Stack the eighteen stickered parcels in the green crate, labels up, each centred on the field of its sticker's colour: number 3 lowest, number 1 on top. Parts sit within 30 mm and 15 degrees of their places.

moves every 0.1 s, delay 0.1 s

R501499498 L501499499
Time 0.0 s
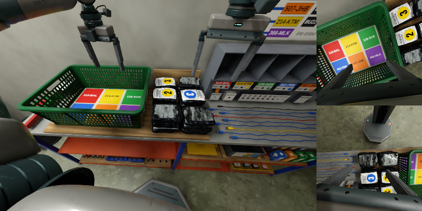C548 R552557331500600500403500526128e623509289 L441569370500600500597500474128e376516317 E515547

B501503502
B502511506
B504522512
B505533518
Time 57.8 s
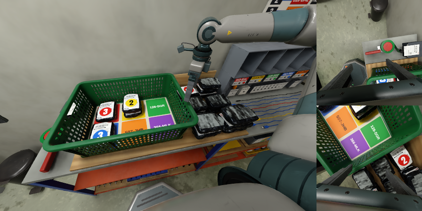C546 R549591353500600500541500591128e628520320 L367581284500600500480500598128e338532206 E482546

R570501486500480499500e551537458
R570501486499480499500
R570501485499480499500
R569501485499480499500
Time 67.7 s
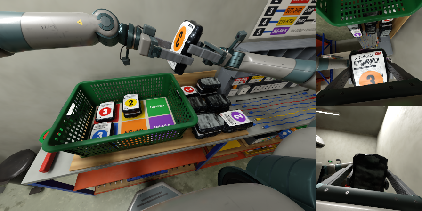C546 R522530350407468482481500598128e647547304 L527542351593533518481500598120e390518297 E482546

R502500499 L497498498501500500500
R518506502 L484498495503501503500
R535513506500500499500 L471499492505502506500
R545521512501500494500 L466505490509504510500
R544525516502500488500 L470513489511506514500
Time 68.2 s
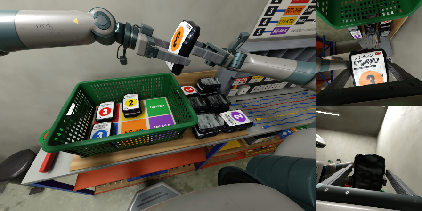C547 R529533352407468482481500598128e650550300 L521542350591536518482496598120e385517293 E482546

R537528521503500482500 L474520491513508517500
R530529523504500479500 L476522493513509518500
R526529524505500477500e495488507 L476523493513510518500
R524529523505500476500 L475523492513510518500
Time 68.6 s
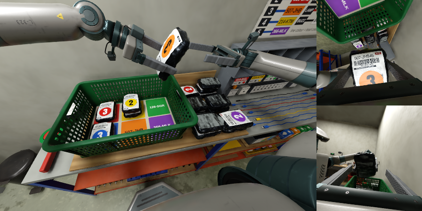C546 R542543359403487481481500598128e651550298 L512549348585551517493479597120e383514290 E482546

R524528523505500475500 L475522491512511518500
R525529523505500475500 L476521491512512517500
R525528524505500475500 L476521491511512517500e502493497
R526529524505500475500 L476522492510513517500e502493497
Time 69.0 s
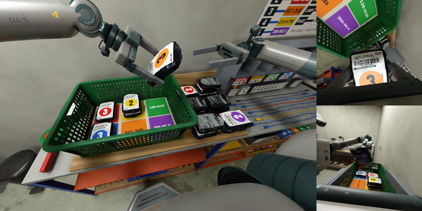C546 R550553367403516481481500598128e648545302 L505557345575565515512465593120e383511288 E482546

R526529524505500476500 L475522492510513517500
R527528524505500476500 L476521491509514517500
R527528524505500476500 L475521491509515517500
R527528524505500475500 L475521491508515517500
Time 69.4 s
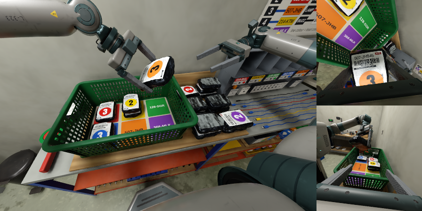C546 R560563376411543482481500598128e644540307 L497565343562577512534459585120e384509287 E482546

R528528524505500475500 L475521491508515517500
R529527524505500475500 L475521491507516517500
R529527524505500475500 L475520491506516517500
R530526524505500475500 L474520492505517516500
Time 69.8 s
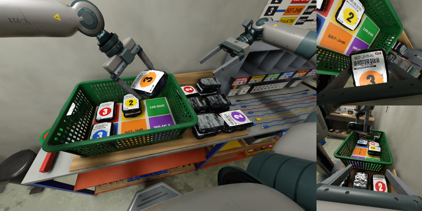C546 R570573385427567485481501598128e639535313 L488573340548587510557461572120e385508288 E482546

R529526525506500475500 L474519491504517516500e508497504
R530526525506500475500e482492519 L474520492504517516500e508497504
R530526525506500476500 L475519491503518516500e509496504
R531525525505500476500 L475519491502518516500
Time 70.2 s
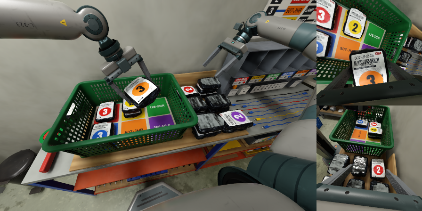C547 R580582393449585490481500598128e634532318 L480581338532595507577470557120e387506288 E482546

R531525525505500476500 L475520491501518515500
R531524525505500475500e480497518 L474520491501518515500
R531524525506500475500e481499518 L474524491500519515500
R530525524505500476500 L475531491499518515500
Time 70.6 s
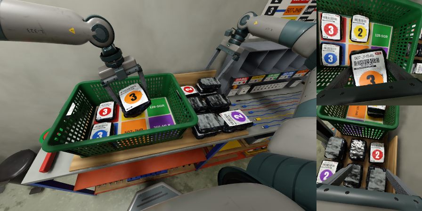C547 R591591402474596494481501598128e628530323 L471588336515599503591484538120e389507290 E482546

R527529521505500479500 L479543492498516513500
R522532517504500483500e487512514 L483555494499512510500e508524518
R513524510503500489500e493513510 L489564496499507506500e506531519
L495567497e506535520
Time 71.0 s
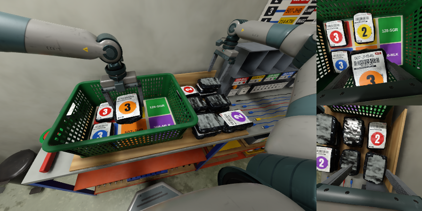C547 R600601410497600499481500598128e624532328 L465604334501600500598499521120e392513295 E482546

R501503500 L498567497e505539520
L500563497e505539518
L500545497e505529513
hold
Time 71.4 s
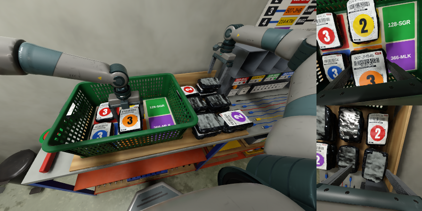C547 R601604410500600500481500598128e624533328 L464627333500600500598500520120e394525301 E482546

hold
hold
hold
R499498498 L499498499
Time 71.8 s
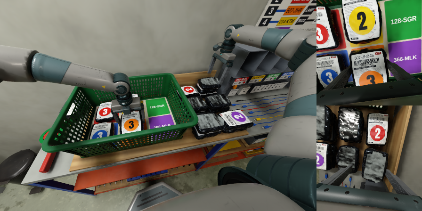C547 R601604410500600500481500598128e624533328 L464630333500600500598500520120e394526302 E482546

hold
hold
L499497499
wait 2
R498512497 L500515499
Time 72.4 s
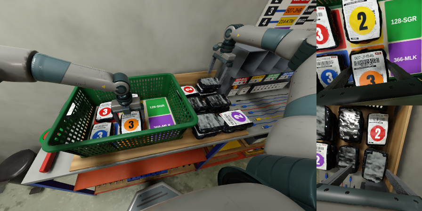C547 R600604410500600500481500598128e624533328 L464630333500600500598500520120e394526302 E482546

R496525495 L500532499
R496533495 L500539498
R498531496 L499532498
R500519493 L500517498
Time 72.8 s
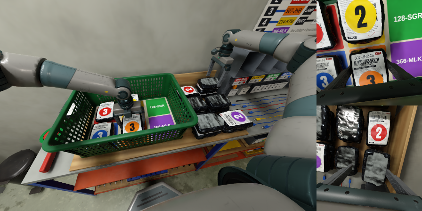C547 R600612409500600500481500598128e625537328 L464640334500600500598500520120e395534304 E482546

R501508489 L499507498
R502503484
R503502484
R503494486
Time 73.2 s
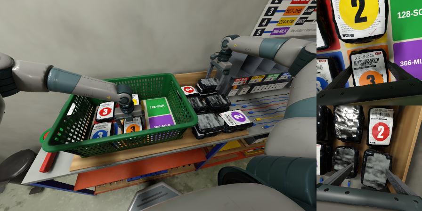C546 R600614407500600502481498598128e629538325 L464644334500600500598500520120e395536305 E482546

R501486490 L500498499
R495478500
R488473510
R483473517
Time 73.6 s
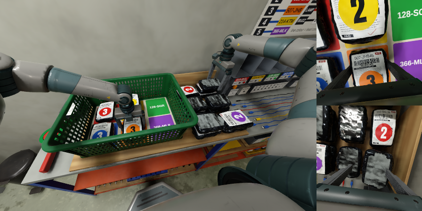C547 R600610405500600500481500598128e628536325 L464644333500600500598500520120e395536305 E482546

R482475519
R487482513
R493489506
hold
